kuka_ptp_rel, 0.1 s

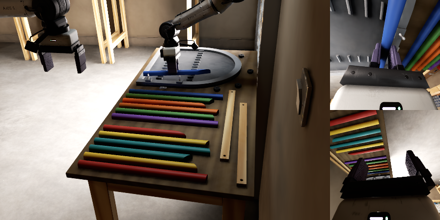R joints 65 7 -85 93 65 -92 84, 443 74 298, 0 0 -100, 0 -100 0, 94. L joints -33 54 -76 117 -33 -66 8, -90 265 64, 15 8 -99, 99 -1 15, 21. Torso joints 619. Base. Camera 1254 589 669, -83 -23 -50, -24 97 -6

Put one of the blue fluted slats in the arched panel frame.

L: PTP_REL {A1 0.21, A2 -0.37, A3 0.08, A4 -0.72, A5 0.13, A6 0.39, A7 0.01}
L: GRIP(0.0)
